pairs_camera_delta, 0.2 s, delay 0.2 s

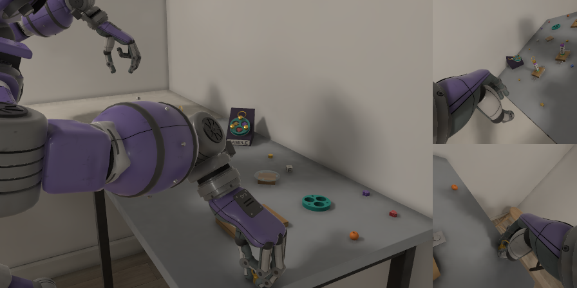R 63 195 636, 0 94 33, 82 19 -54, 8, tips 15 33 125, 24 58 126, 6 55 126, -10 40 66. L -280 -225 1258, 0 94 34, -100 3 -9, 36, tips 15 -21 125, 24 -72 125, 6 -72 125, -10 -40 66. Base. Camera 1214, 0 -94 -34

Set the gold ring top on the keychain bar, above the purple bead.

R: position x=-1 y=-8 z=-3 rotation rx=-0.1 ry=+0.0 rz=+0.1 grip=-8 thumb thumb_x=+1 thumb_y=+17 thumb_z=-5 index index_x=-2 index_y=-9 index_z=-3 middle middle_x=+0 middle_y=-4 middle_z=-4 ring ring_x=+0 ring_y=+0 ring_z=-5 | L: position x=+0 y=+0 z=+0 grip=+1 thumb thumb_x=+0 thumb_y=-1 thumb_z=+0 index index_x=+0 index_y=+0 index_z=+0 middle middle_x=+0 middle_y=+0 middle_z=+0 ring ring_x=+0 ring_y=+0 ring_z=+0 | base forward=+0 left=+0 turn_left=+0.0
